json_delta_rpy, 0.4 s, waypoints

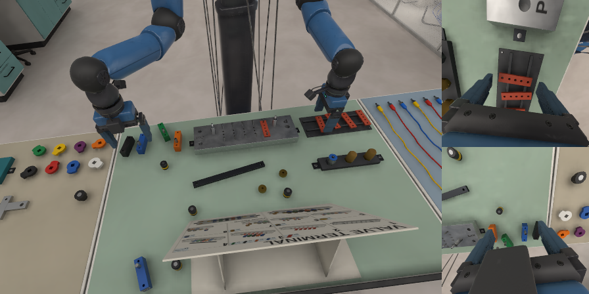R 450 -452 162, 0 0 -100, 0 -100 0, 94. L 419 193 48, 0 0 -100, -99 14 0, 92. Base. Camera 913 -233 659, -60 5 -80, 19 98 -7

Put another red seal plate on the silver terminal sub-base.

{"left": {"position": {"x": 1.0, "y": -0.4, "z": -21.5}}, "base": {"forward": 0.0, "left": -0.1, "turn_left": 0.0}}
